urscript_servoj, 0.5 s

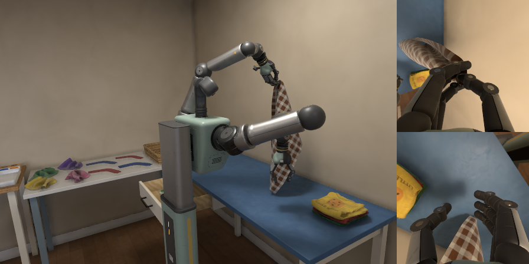R joints 132 60 -124 141 -76 15 33, 361 -274 1022, 0 0 -100, -69 72 0, 44, tips 0 -32 145, 23 30 147, 0 30 147, -23 30 147. L joints 167 -12 -119 58 -78 48 -23, 531 -72 1513, 67 -1 -75, 75 0 67, 0, tips 0 -1 140, 23 6 141, 0 -13 149, -23 4 142. Torso joints 753. Base. Camera -657 -1152 1559, 50 84 -21, 85 -52 -5
servoj([2.3021, 1.0401, -2.1715, 2.4533, -1.3329, 0.2585, 0.5683]) # right
rq_move(165) # right
set_thumb([0.000, -0.032, 0.145]) # right
set_index([0.023, 0.030, 0.147]) # right
set_middle([0.000, 0.030, 0.147]) # right
set_ring([-0.023, 0.030, 0.147]) # right
servoj([2.9121, -0.2130, -2.0843, 1.0165, -1.3533, 0.8404, -0.4041]) # left
rq_move(255) # left
set_thumb([0.000, -0.001, 0.140]) # left
set_index([0.023, 0.006, 0.141]) # left
set_middle([0.000, -0.013, 0.149]) # left
set_ring([-0.023, 0.004, 0.142]) # left
set_torso([0.753])
set_base([0.000, 0.000, 0.0000])

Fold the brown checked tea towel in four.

servoj([2.3004, 1.0403, -2.1714, 2.4530, -1.3332, 0.2581, 0.5661]) # right
rq_move(163) # right
set_middle([0.000, 0.031, 0.147]) # right
set_ring([-0.023, 0.029, 0.146]) # right
servoj([2.9122, -0.2128, -2.0823, 1.0176, -1.3528, 0.8391, -0.4031]) # left
set_thumb([0.000, -0.013, 0.133]) # left
set_middle([0.000, 0.006, 0.141]) # left
set_ring([-0.023, 0.006, 0.141]) # left
set_base([0.000, 0.000, 0.0001])
